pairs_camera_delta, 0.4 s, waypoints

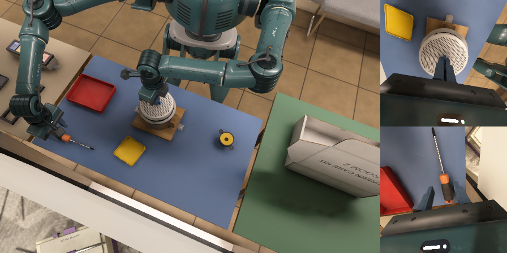R -473 20 868, -6 37 93, -36 86 -37, 48. L -120 -91 844, -6 38 92, 41 -84 37, 3. Base. Camera 903, 5 -38 -92

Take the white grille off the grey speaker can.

R: position x=+0 y=+0 z=+0 | L: position x=+16 y=+0 z=-44 rotation rx=+0.0 ry=+0.1 rz=+0.0 grip=-3
